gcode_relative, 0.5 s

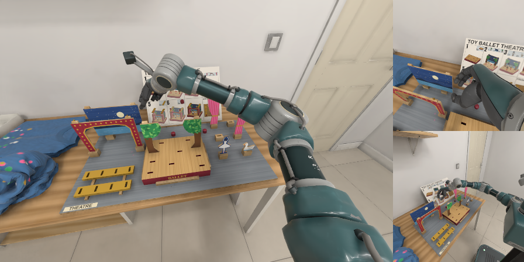R 670 28 227, 15 55 -82, 98 -16 6, 26, tips 15 26 124, 24 67 125, 7 67 125, -10 40 66, -22 39 59. Base. Head -17 40. Camera 136 -28 499, 73 -22 -64, -29 -96 0

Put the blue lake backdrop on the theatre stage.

G91 G1 X62.2 Y95.1 Z1.0 A-4.4 B1.5 C-0.3 S26.1
